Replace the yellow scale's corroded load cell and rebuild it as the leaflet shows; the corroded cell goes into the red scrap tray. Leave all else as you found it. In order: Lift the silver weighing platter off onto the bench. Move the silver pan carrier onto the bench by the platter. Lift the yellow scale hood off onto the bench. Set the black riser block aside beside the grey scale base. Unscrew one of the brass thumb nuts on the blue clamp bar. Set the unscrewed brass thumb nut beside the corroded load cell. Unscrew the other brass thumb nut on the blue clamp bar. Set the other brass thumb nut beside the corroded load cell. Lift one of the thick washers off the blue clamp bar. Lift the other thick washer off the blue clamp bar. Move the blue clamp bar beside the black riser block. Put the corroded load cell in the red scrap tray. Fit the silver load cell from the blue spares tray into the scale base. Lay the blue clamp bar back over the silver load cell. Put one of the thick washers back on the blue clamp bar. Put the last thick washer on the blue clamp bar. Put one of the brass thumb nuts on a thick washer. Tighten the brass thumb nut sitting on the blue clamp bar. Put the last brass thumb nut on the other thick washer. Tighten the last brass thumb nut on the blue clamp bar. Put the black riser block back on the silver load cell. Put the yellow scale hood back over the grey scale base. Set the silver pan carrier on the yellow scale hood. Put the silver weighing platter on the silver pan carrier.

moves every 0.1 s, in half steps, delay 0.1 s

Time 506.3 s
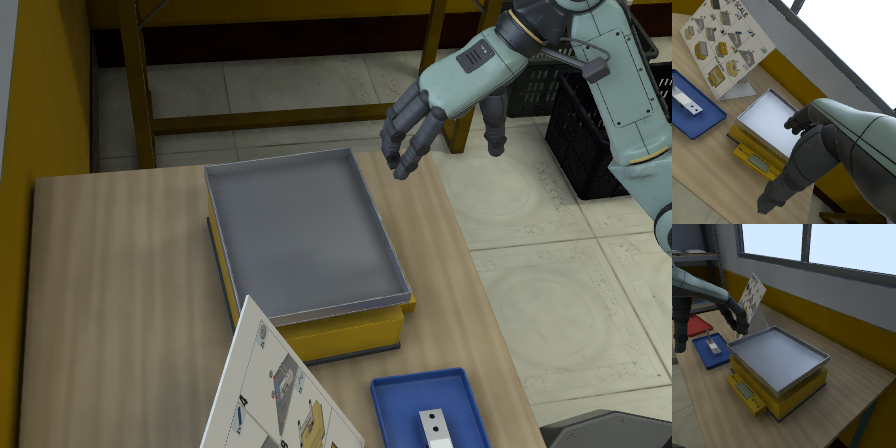C547 R551675443500600500406500467115t519487648i527625649m505626650r484626645e630676422

hold
Rt500498500i500503499m500501500
Rt500490496i500512494m500507496r500503498
Rt498481490i500520488m500515491r500511494
Rt499475483i500524482m500523483r500521486
Rt501479483i500519483m500522482r500521484
Rt501488488i500512487r500518484
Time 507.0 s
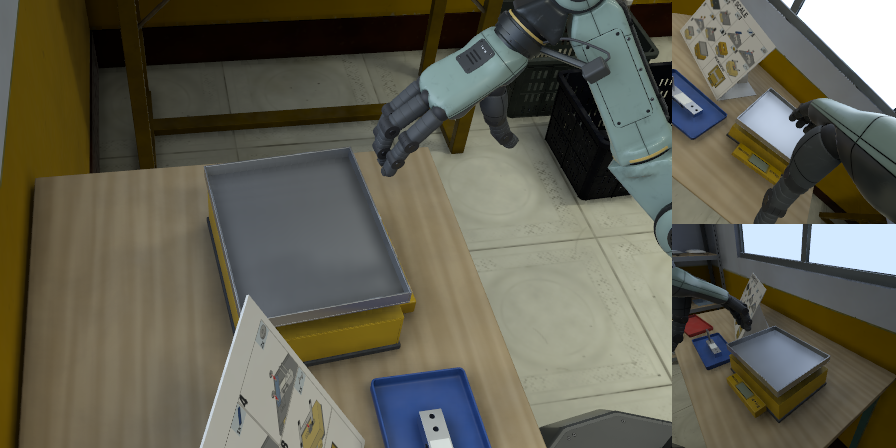C547 R551675443500600500406500467115t519461632i527650632m505648634r484645633e630676422

Rt499495494m500507493r500511490
Rt500498497m500503497r500506494
Rt500500499i500499500m500500501r501500500
R486504495t501504503i500495505m500495505r500495505
R465512490498498500500t501506504
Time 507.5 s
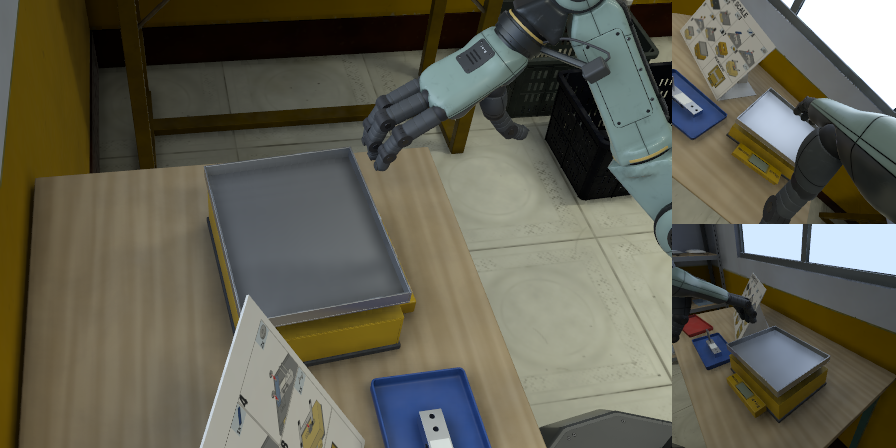C547 R550676443500600500406500467115t519458627i527653627m505654629r484654625e629676422

R442520483498496499500t501505504i500496504m500494505r500495505
R425526479498494499500t500504505i500495504m500495504r500496504
R416530475496494499500t500503505i500496504m500497503
R415534473496494501500t500503503i500498501m500499500
R416536475498494500500t500512506i500493504m500495502
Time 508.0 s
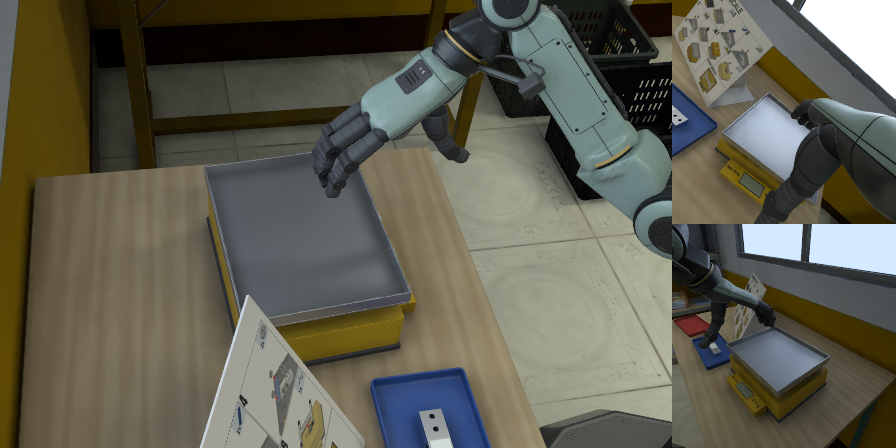C547 R530683437502600496408501462115t519465634i527647634m505647635r484648631e619672422

R416538477498494500500t500500501i500500501m500500501
R418542477497494503500t500504502i500497502m500499501
R424546477497496503500t500494497i500503498m500502499
R444544483499498502500t500497498
R465538490499498502500i500502499
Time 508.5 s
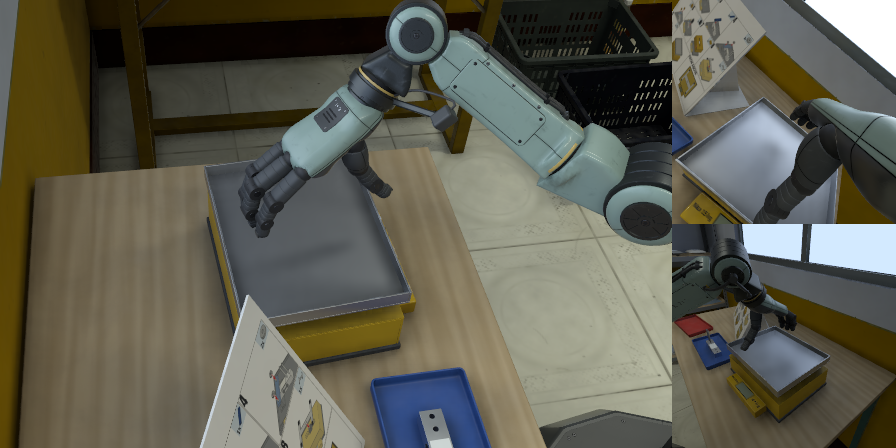C547 R509695431504600494410501457115t519467635i527646635m505646635r484648631e608665421

R485524496
R495508497t500499500
hold
R500500500
hold
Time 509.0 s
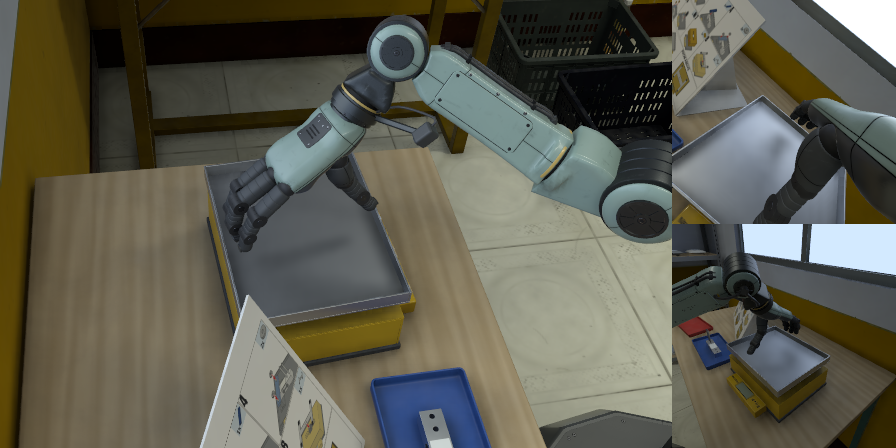C547 R507698430503600493410500457115t520465635i527646635m505647635r484648631e607665421

R500500498
B500500499
B500500498
R500500498 B500500497
R499500496500498500500 B500500497
R501500494 B500500496
R500500492 B500500495
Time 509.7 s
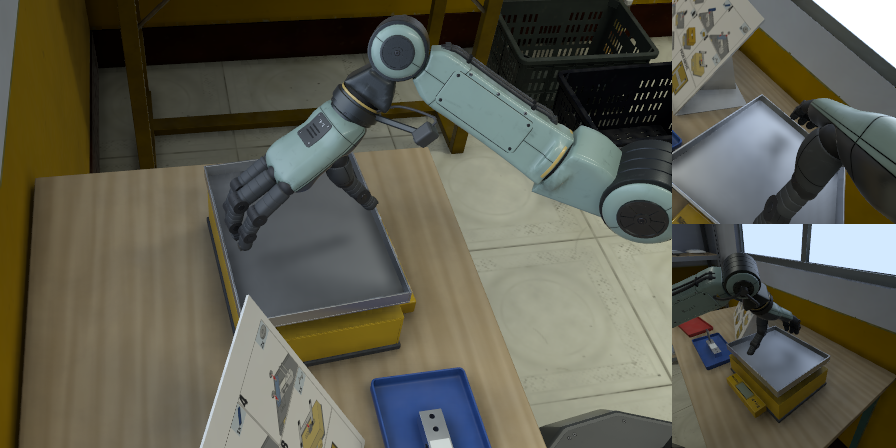C547 R507698431503600493410500457115t520465635i527646635m505647635r484648631e607665421

R498500490500498500500 B500500494
R498498490 B500500493
R499500488500498500500 B500500492
R498500484500498500500 B500500492
R498500482500498500500 B500500491
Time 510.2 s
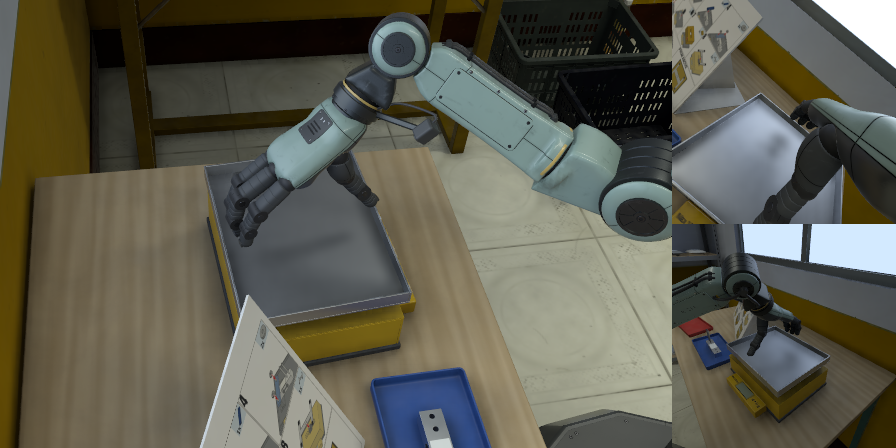C547 R507698433503600494409500458115t520465635i527646635m505647635r484648631e607665422

R497500480500496500500 B500500490
R497500478500496500500 B500500490
R496498476500496500500 B500500489
R496500474500496500500 B500500488
R496500474500496500500 B500500488
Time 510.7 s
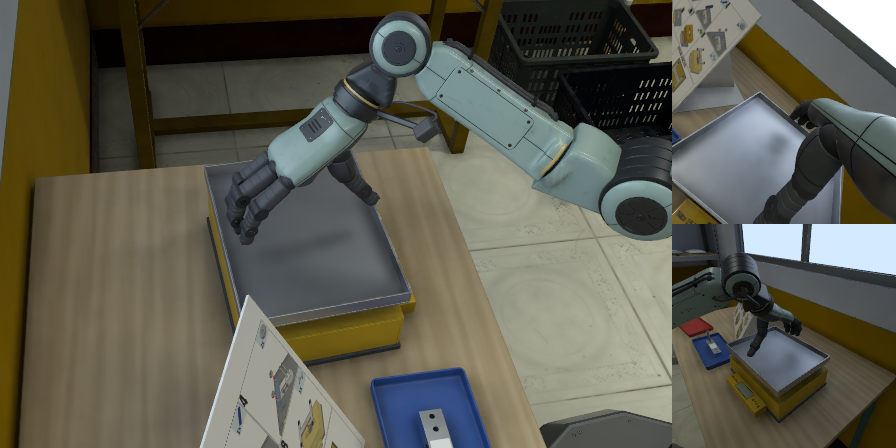C547 R507698434503600494409500458115t520465635i527646635m505647635r484648631e607665423

R495500472500496500500 B500500487
R495500470500496500500 B500500486
R496500468500494500500 B500500485
R496500466500494500500 B500500485
R496500466498494500500 B500500484
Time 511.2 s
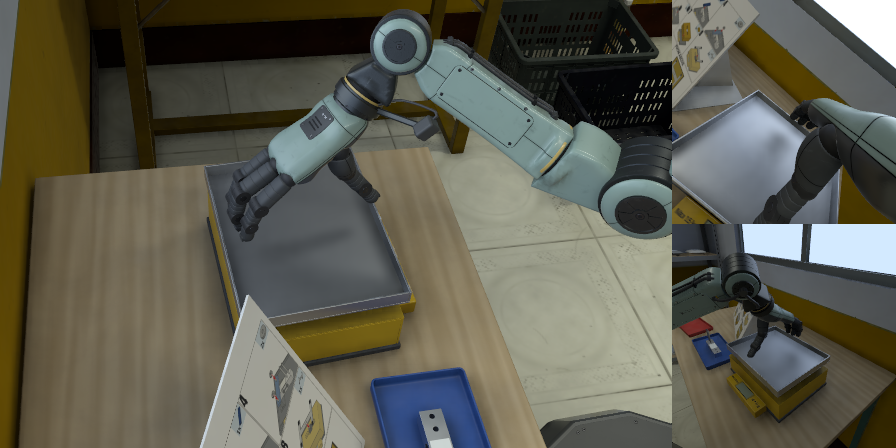C547 R508698435503600494409500459115t520465635i527646635m505647635r484648631e608666424

R493500465498494500500 B500500484
R493500463500494500500 B500500483
R494500460500494500500 B500500482
R494500458500494500500 B500500482
R494500458500494500500 B500500481
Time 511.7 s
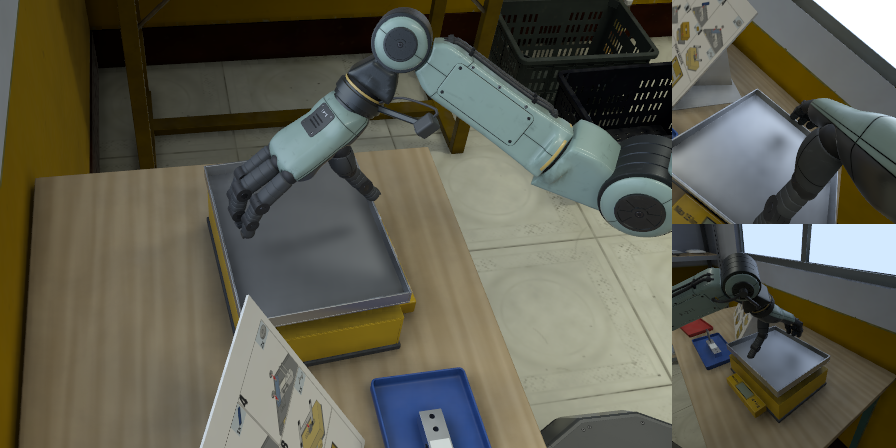C547 R508698436503600494409500459115t520465635i527646635m505647635r484648631e608666425

R494500456500492500500 B500500481
R494500456500492500500 B500500480
R491500455500492500500 B500500480
R491500455498492500500 B500500479
R492498450498492500500 B500500479
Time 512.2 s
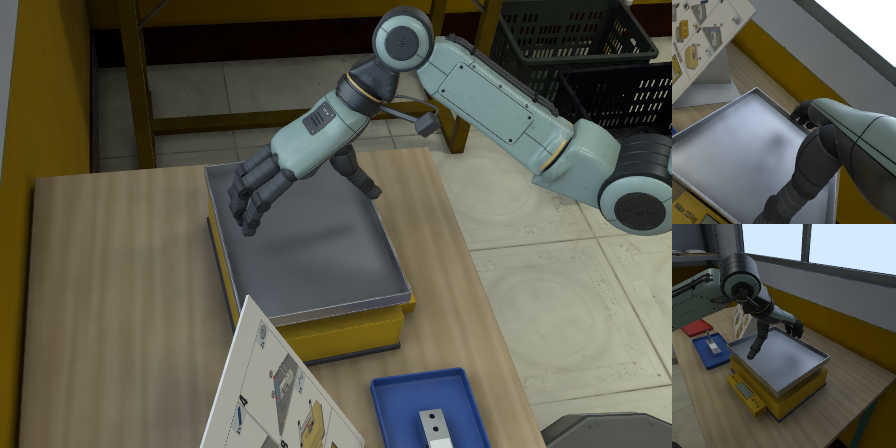C547 R508698437503600494409501460115t520465635i527646635m505647635r484648631e608666426

R492498450500492500500 B500500479
R492500449500492500500 B500500478
R492500449500492500500 B500500477
R492500449500492500500 B500500477
R491500447500492500500 B500500477
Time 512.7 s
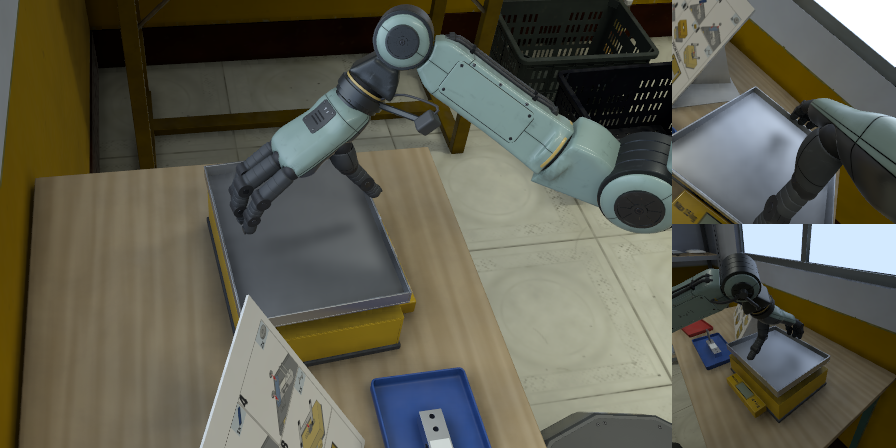C547 R508698438503600494408501460115t520465635i527646635m505647635r484648631e608667427

R491500445498492500500 B500500477
R491500445498490500500 B500500477
R491500445500490500500 B500500476
R491500445500490500500 B500500476
R491500445500492500500 B500500476
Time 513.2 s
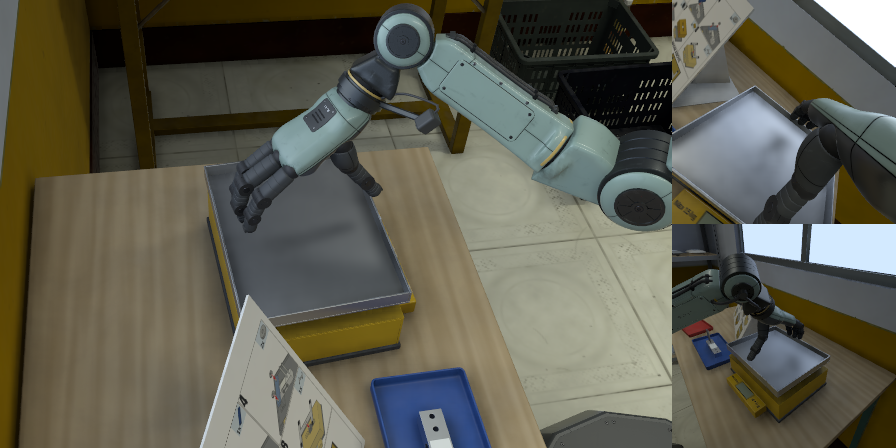C547 R508698438503600494408501461115t520465635i527646635m505647635r484648631e609667428

R490498443498492500500 B500500476
R490498441499490502500 B500500475
R490500443500490502500 B500500475
R490500443500490500500 B500500475
R490500441500490500500 B500500476
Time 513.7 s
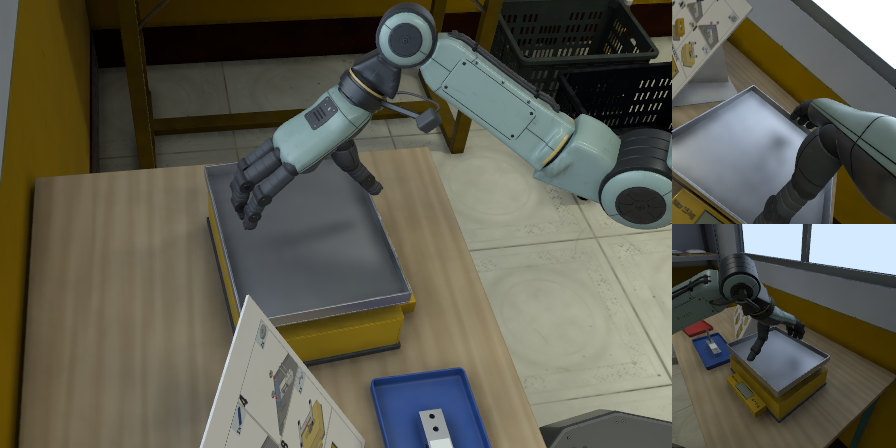C547 R508698439502600494408500461115t520465635i527646635m505647635r484648631e609667430

R489500439500490500500 B500500476
R490500441498490500500 B500500475
R490500443498490500500 B500500475
R490500443500490500500 B500500475
R490500441500490500500 B500500476
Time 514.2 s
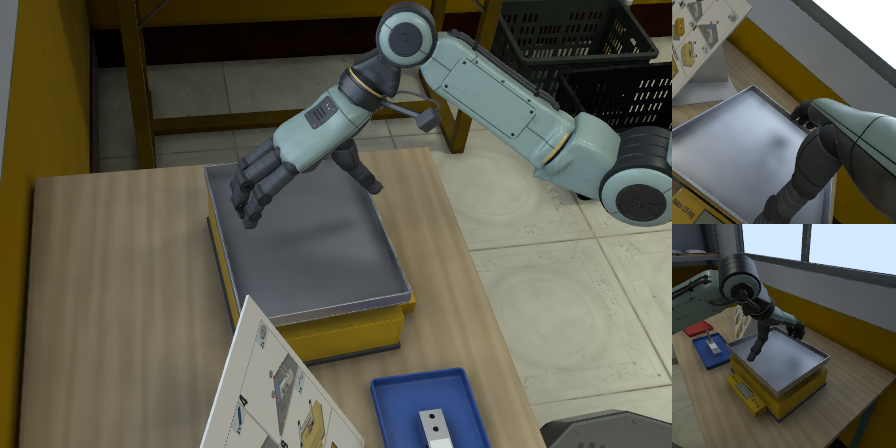C547 R508698439503600494408500461115t520465635i527646635m505647635r484648631e610667431

R489500439498490500500 B500500476
R490500441498492500500 B500500476
R490500443500492500500 B500500475
R490500443500490500500 B500500476
R490500443500490500500 B500500476
